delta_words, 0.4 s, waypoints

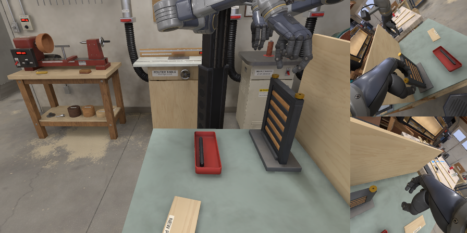R 315 158 586, 1 100 -1, 56 -1 -83, 34, tips 15 22 124, 24 72 125, 7 71 125, -10 40 66, -22 39 60. L 339 160 927, 0 100 0, 2 0 100, 34, tips 15 -22 124, 23 -71 125, 7 -71 126, -10 -41 66, -22 -39 59. Base. Camera 578, -1 47 88, 100 3 0

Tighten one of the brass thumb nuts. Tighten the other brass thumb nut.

done
